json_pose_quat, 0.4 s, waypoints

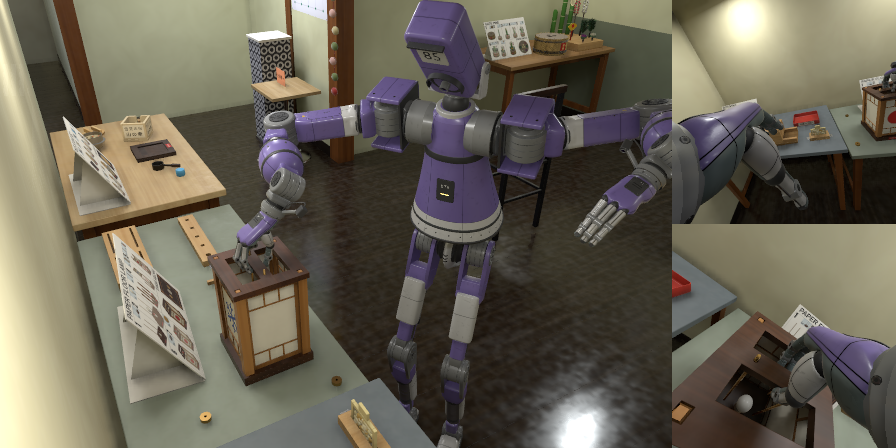R 510 -325 293, 1 0 -100, 85 -52 1, 31, tips 15 24 124, 24 70 126, 6 70 125, -10 42 56. L 288 400 489, 17 -38 -91, -95 20 -26, 96, tips 15 12 123, 21 -106 124, 4 -106 125, -13 -107 122. Base. Camera 1410 438 1095, -74 -44 -51, -50 87 -2
{"right": {"position": [0.510, -0.325, 0.293], "rotation": [0.001, 0.872, 0.489, 0.003], "gripper": 0.031, "thumb": [0.015, 0.024, 0.124], "index": [0.024, 0.070, 0.126], "middle": [0.006, 0.070, 0.125], "ring": [-0.010, 0.042, 0.056]}, "left": {"position": [0.288, 0.400, 0.489], "rotation": [0.052, 0.599, -0.772, 0.207], "gripper": 0.096, "thumb": [0.015, 0.012, 0.123], "index": [0.021, -0.106, 0.124], "middle": [0.004, -0.106, 0.125], "ring": [-0.013, -0.107, 0.122]}, "base": [0.000, 0.000, 0.000]}

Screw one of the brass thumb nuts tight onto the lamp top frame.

{"right": {"position": [0.511, -0.312, 0.341], "rotation": [0.002, 0.870, 0.493, 0.005], "gripper": 0.049, "thumb": [0.015, 0.014, 0.124], "index": [0.024, 0.079, 0.126], "middle": [0.006, 0.080, 0.125], "ring": [-0.010, 0.041, 0.061]}, "left": {"position": [0.288, 0.401, 0.490]}}
